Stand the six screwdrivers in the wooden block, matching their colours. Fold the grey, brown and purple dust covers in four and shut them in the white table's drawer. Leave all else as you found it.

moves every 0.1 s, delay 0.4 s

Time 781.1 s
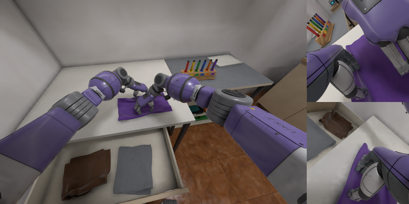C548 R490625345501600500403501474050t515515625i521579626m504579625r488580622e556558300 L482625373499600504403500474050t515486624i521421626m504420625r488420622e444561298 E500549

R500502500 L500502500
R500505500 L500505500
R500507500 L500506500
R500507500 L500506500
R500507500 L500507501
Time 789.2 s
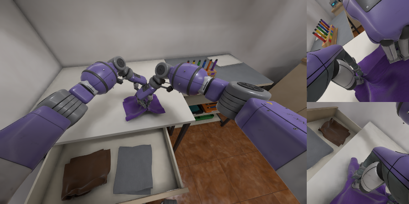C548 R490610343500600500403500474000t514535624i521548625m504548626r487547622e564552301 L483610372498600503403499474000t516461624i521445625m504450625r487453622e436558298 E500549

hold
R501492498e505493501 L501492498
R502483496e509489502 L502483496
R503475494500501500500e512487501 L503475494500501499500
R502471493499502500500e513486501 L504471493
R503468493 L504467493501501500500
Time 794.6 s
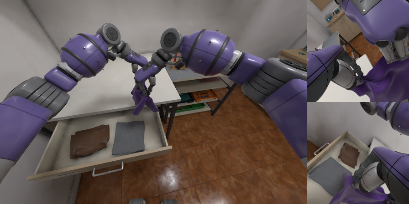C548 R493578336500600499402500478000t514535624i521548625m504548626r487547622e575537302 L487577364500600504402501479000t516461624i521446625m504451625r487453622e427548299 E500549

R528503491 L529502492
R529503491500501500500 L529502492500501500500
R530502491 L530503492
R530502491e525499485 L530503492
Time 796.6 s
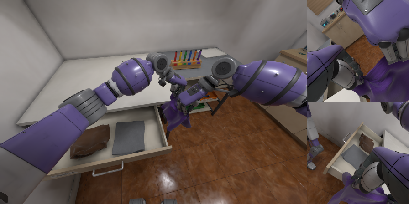C548 R540598322505600501402505480000t514535624i521548625m504548626r487547622e610544276 L534598349505600505402505480000t516461624i521446625m504451625r487453622e451561299 E500549

R500512500 L500512500
R499506500 L500506500
hold
hold
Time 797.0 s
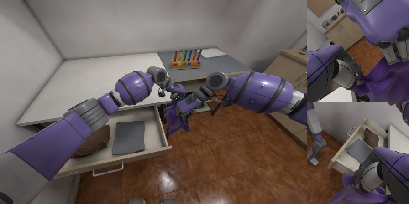C548 R541609321509600501402509480000t514535624i521548625m504548626r487547622e609547276 L535609349508600506402509480000t516461624i521446625m504451626r487453622e452567296 E500549

hold
hold
hold
R500499500
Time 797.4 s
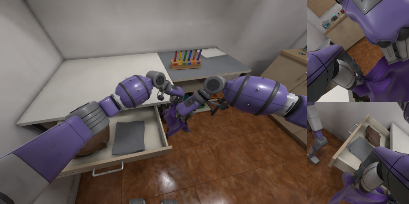C548 R540611321510599502403510480000t514535624i521548625m504548626r487547622e608548276 L535611349509599506402510480000t516461624i521446625m504451626r487453622e452568295 E500549

hold
hold
hold
hold
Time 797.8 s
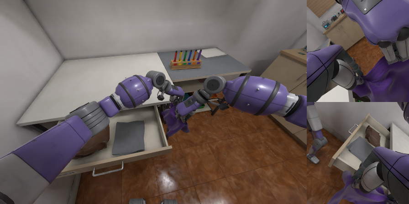C548 R540611321510600502403510480000t514535624i521548625m504548626r487547622e608548276 L535611349509599506402510480000t516461624i521446625m504451626r487453622e452568295 E500549

hold
hold
hold
hold
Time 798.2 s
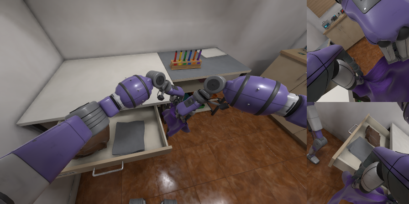C548 R540611321510600502403510480000t514535624i521548625m504548626r487547622e608547276 L535611349509599506402510480000t516461624i521446625m504451626r487453622e452567295 E500549

hold
hold
R495503499 L495503499
R490507498500500499500 L490507498500500499500
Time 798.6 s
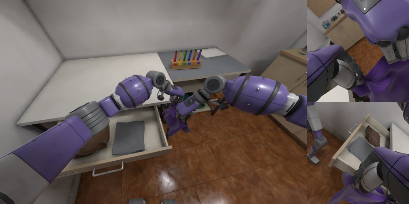C548 R540611321510600502403510480000t514535624i521548625m504548626r487547622e608547276 L535611349509599506402510480000t516461624i521446625m504451626r487453622e452567295 E500549

R486511497500500498500 L486511498501500498500
R483513497501501497500 L483513497501500497500
R482513497501501497500 L482513497500500497500
R480512496500500498500 L481513496500501498500
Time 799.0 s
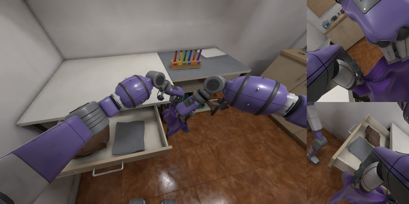C548 R539612321510599502403510480000t514535624i521548625m504548626r487547622e607548277 L533612349509599506403510480000t516461624i521446625m504451626r487453622e449569294 E500549

R480510496500500498500 L480510496501500498500
R479508496501500498500 L479508496501500498500
R479507495501500498500e487502511 L478507496500500498500
R478507495500500498500 L478507496500500498500
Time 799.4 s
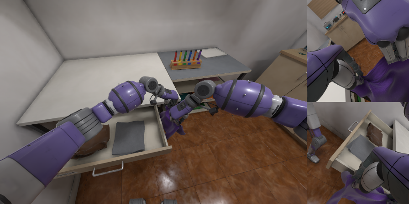C548 R532617320514599503403514481000t514535624i521548625m504548626r487547622e603552281 L526617348513599507403514480000t516461624i521446625m504451626r487453622e443573291 E500549

R479506496500500498500 L479506496
R479506496 L478506496500500498500
R479506496501500499500 L479506495
R479506496501500498500 L479506496500500498500
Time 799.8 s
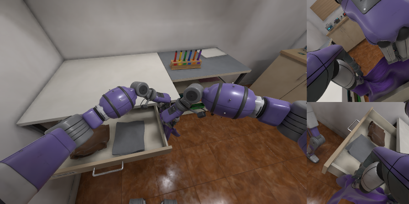C548 R523621318517598503403517481000t514535624i521548625m504548626r487547622e597553285 L517621346516598508403517481000t516461624i521446625m504451626r487453622e434576286 E500549

R478506495 L478506496
R478506495500500498500 L478507496500500499500
R478506496 L479507496500500498500e484499491
R478506496501500498500 L478506496e484499490
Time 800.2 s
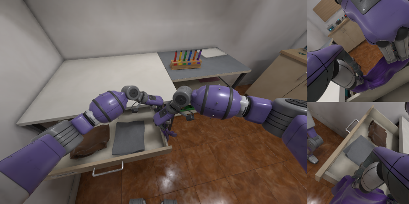C548 R513623316519598504404520481000t514535624i521548625m504548626r487547622e590556289 L508623344519598508404520481000t516461624i521446625m504451626r487453622e427578281 E500549

R479507495 L478506495501500499500e486501489
R479506495500500499500 L478506496501501498500e487501489
R478506496500500499500 L478507496
R479506496501500498500 L479507496500500499500
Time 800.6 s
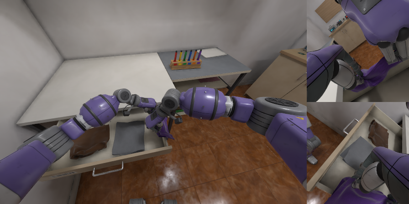C548 R504626314522597504404522481000t514535624i521548625m504548626r487547622e581559293 L498626342521597508405522481000t516461624i521446625m504451626r487453622e420578277 E500549

R482505497 L482505496500500499500
R485504497500500499500 L485504497500500499500
R489504498500500499500 L488503498500500499500
R492503498 L492503498
